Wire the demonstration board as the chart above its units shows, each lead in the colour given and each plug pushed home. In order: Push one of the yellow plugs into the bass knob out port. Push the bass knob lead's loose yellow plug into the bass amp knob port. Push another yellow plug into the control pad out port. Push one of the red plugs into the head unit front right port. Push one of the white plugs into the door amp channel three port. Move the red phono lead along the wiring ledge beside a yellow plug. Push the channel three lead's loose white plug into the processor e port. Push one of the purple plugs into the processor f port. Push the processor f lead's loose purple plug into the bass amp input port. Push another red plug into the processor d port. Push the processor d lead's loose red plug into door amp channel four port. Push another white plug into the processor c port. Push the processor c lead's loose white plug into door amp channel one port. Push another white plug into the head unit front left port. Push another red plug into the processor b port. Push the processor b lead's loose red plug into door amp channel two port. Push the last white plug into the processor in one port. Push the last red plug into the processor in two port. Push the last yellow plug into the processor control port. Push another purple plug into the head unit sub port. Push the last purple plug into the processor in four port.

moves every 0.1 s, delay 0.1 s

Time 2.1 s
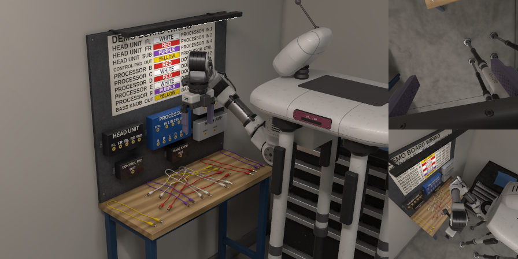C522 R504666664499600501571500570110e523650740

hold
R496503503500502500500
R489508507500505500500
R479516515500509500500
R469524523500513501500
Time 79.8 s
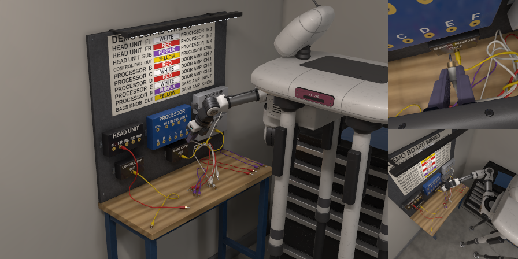C522 R497732787460583538570501571011e608667778

R495499511502500501500
R494498513502500502500
R493498513502500502500e498500501
R492498512e495498501
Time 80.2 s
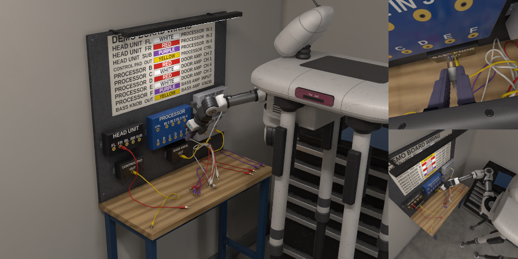C522 R495731792459582540570500571011e608668778

R492499510
R492500508501500501500
R493500507
R492499506
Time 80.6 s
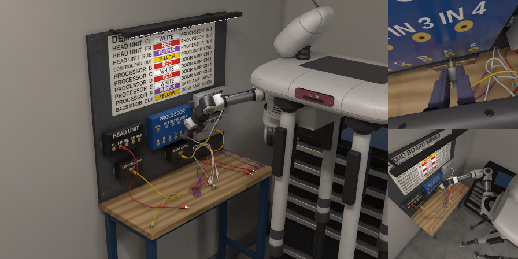C522 R492731796458581542570500571011e605668779

R492499507501500501500
R492499507
R491499507502499502500
R492499507
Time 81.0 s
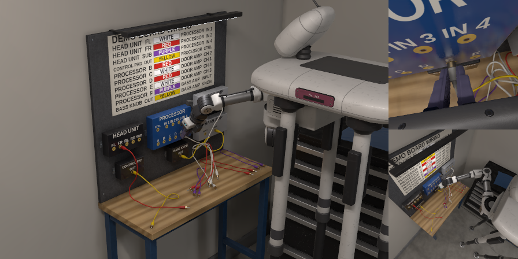C522 R490731798458581542570500571011e603669780

R491499507
hold
hold
R496499503
R499499500502500503515
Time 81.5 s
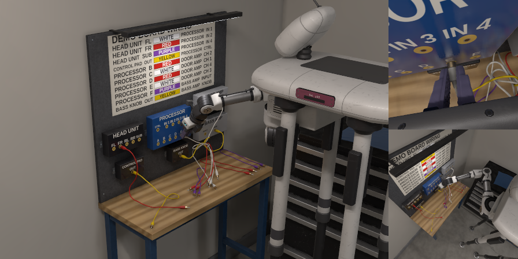C522 R490731798458581541570499571011e603669780

R499499499
R499499499
Re499498500
hold
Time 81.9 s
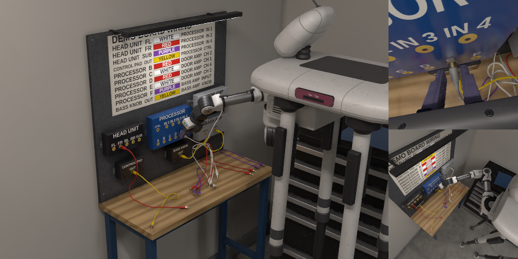C522 R490731798457579543570500571026e604670780

R500501500500500500500
R501500499
R503491497
R506482494500499500500
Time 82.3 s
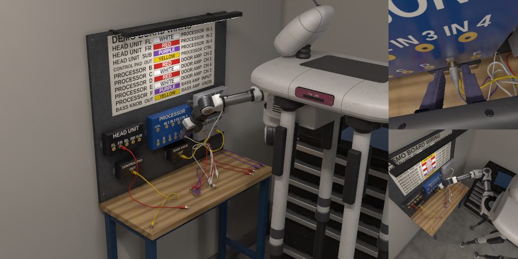C522 R490730797457579543570500571026e604669780

R511472484500493499500e517483492
R516466474499485499500e527478486
R519468460498472498500e537483482
R521476451498461497500
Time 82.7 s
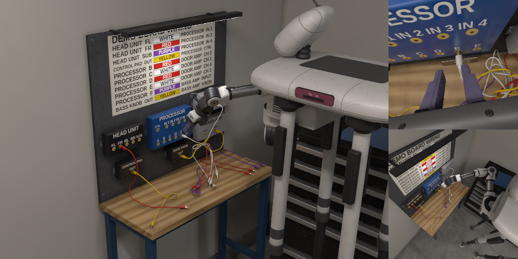C522 R495718789452580535559500581026e611663776

R517492449498454496500
R510510453499451495500
R503527457499449495500e496538509
R500538461500449495500e485538513
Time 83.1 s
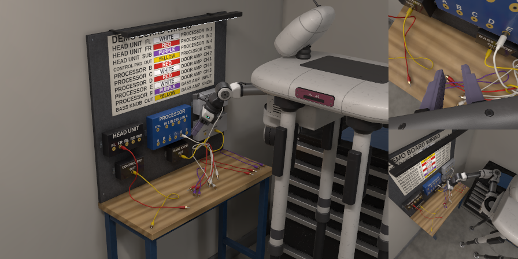C522 R501718769446584499496499600026e623667772

R498548465501450496500e474538515
R498556470502451496500
R499561477503453496500
R502562483504456497500e463533509
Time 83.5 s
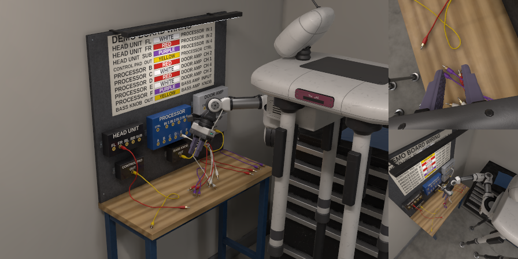C522 R500739755465588467431500573026e613684778

R504558488504461498500e468525506
R506551492503466499500e473518504
R506538495502475499500
R505524498502484500500
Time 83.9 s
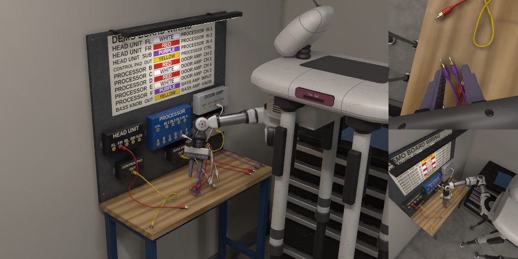C522 R503763750490590458403501524026e597697781

R503512499502492500500
hold
hold
hold
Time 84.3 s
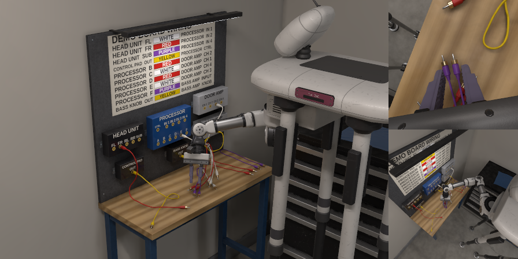C522 R503767750494591458401501516026e596698781

R499501500501500504494
R499502499501500508500
R498503497502500513500
R497504496503499517500
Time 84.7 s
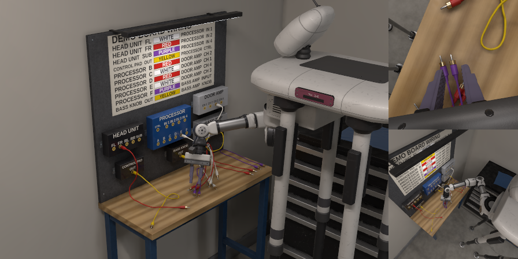C522 R503767749487590460402493516026e599699780

R496505495503499522500e537520485
R496505494503500524500
R497504494503500522500
R497504495503500518500
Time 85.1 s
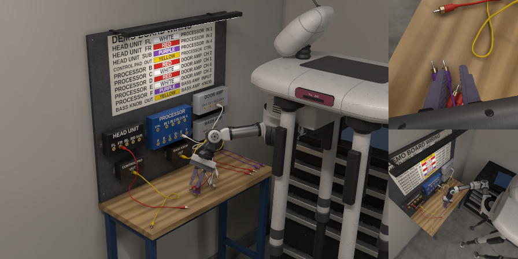C522 R501769747457582464410459514020e616710772

R498508498502500511500
R499511500
R500511500
R501508500
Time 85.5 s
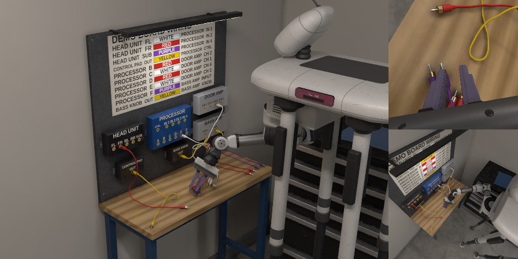C522 R501772746449578465415450513020e621715768

R504507500500500497500
R506508499499500492500
R506510499497500481500
R504511499495500471500e450475529
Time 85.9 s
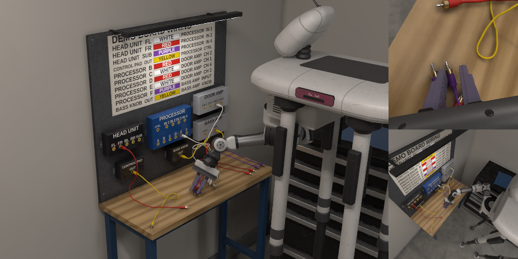C522 R502776746455582464411457514020e619715769

R500507500495500468500
R497504501496500472500
R498502505498500483500
R500501510
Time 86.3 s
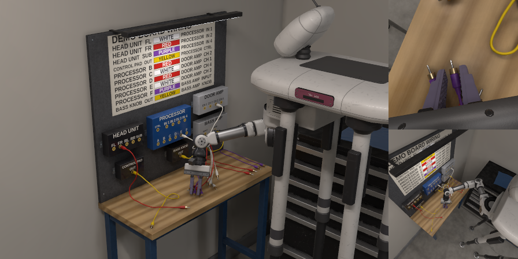C522 R502779747493591459401499515020e594705780

R502501508
R501502503
R500503500
hold
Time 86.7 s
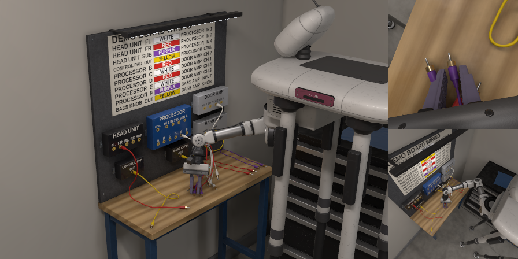C522 R503779749494591459401500515020e595705780

hold
R499503500500500500480
hold
hold
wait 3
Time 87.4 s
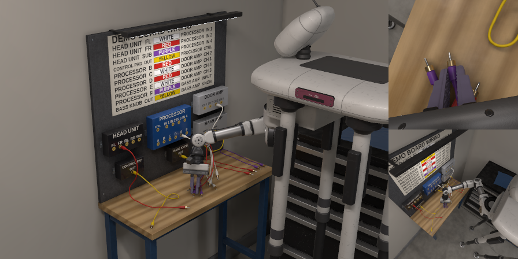C522 R503779749494591459401500515011e594706780

R501496500
R501486500
R502470500499503500500e507482503
R505455500499507500500
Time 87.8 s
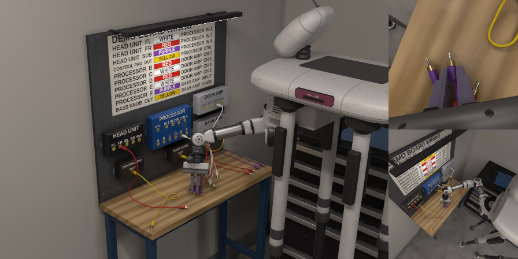C522 R503775749493591458401500516011e596702780

R510445501499515500500
R516440502498525501500e543473494
R522441506498533501500
R526445511498538501500
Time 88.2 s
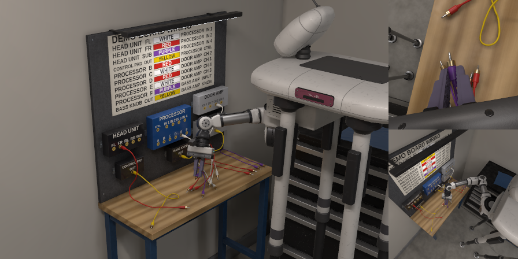C522 R507755750484590460407500536011e606694780

R524451519497540501500e557476476
R521458528497541502500
R513466537498542502500e537475477
R503474545499542502500e523476484
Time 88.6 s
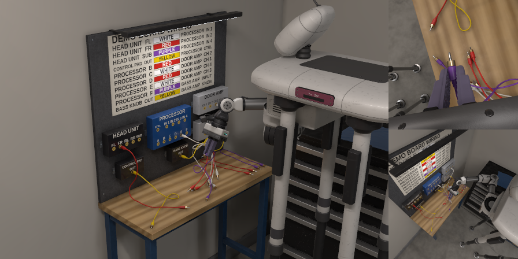C522 R516734757462588473442500581011e629683770

R493480552499541502500e506478494
R486484556499541502500e493477502
R481490555500542502500e486474507
R479497549501542503500
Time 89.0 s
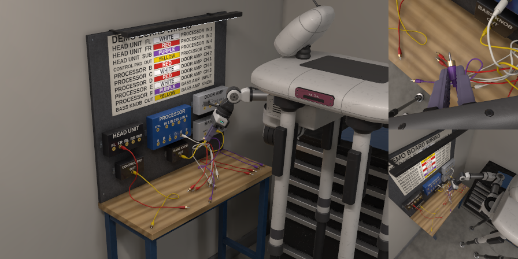C522 R515724778451587499498501600011e633673767

R479506537502540503500
R481515522502537502500
R484519508501531501500
R488519499501522501500
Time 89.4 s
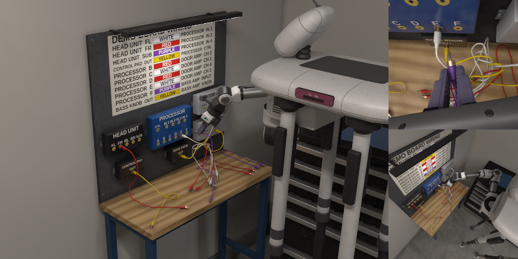C522 R507726794455585528553500585011e623666772

R493514496501513500500
hold
R500501499500501500500
hold
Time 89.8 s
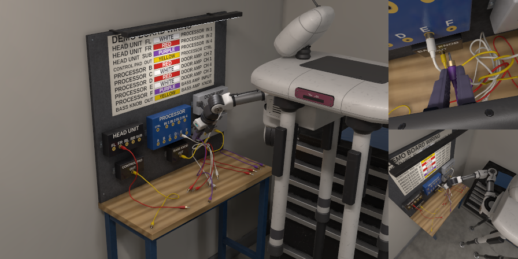C522 R503732794462584538570500571011e615667776

hold
R499500503
R498500506
R496499510499500500500e495497502
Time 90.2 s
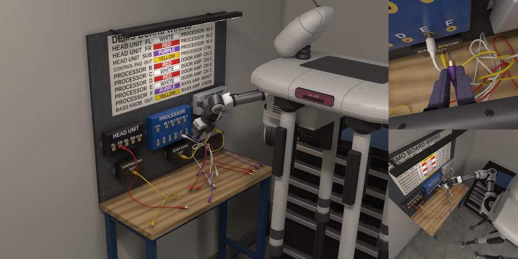C522 R503731794462584538570500571011e615667776

R494499513
R493499513
R492500512
R492499510
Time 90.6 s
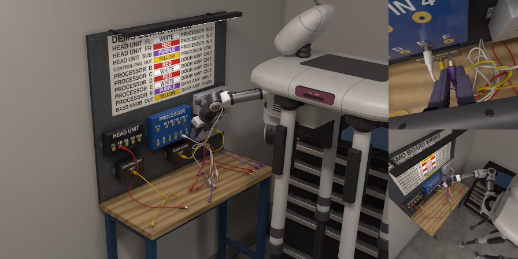C522 R501731799462585537570500571011e613667777

R493499508
R493499507
R493500507501500501500
R492499507
